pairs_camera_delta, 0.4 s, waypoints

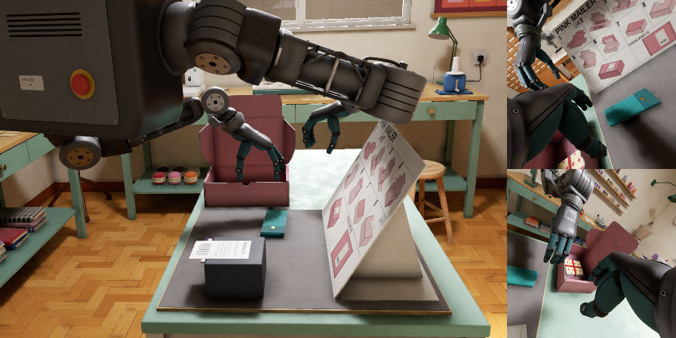R 178 -62 1379, -11 91 40, -83 -30 46, 46, tips 15 17 125, 21 78 125, 4 77 125, -12 78 122. L 13 16 1335, 3 95 30, -100 2 3, 80, tips 15 0 125, 21 -94 125, 4 -95 125, -13 -94 122. Base. Camera 1362, -3 -95 -31

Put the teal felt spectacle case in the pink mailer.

R: position x=+0 y=+0 z=+0 thumb thumb_x=+0 thumb_y=+0 thumb_z=+0 middle middle_x=+0 middle_y=-1 middle_z=-1 ring ring_x=+0 ring_y=+0 ring_z=+0 | L: position x=+33 y=+49 z=-63 rotation rx=+0.3 ry=+4.1 rz=+1.4 grip=-7 thumb thumb_x=+0 thumb_y=-3 thumb_z=+0 index index_x=+0 index_y=+2 index_z=+1 middle middle_x=+0 middle_y=+2 middle_z=+0 ring ring_x=+0 ring_y=+1 ring_z=+0 | base forward=+0 left=+0 turn_left=+0.0
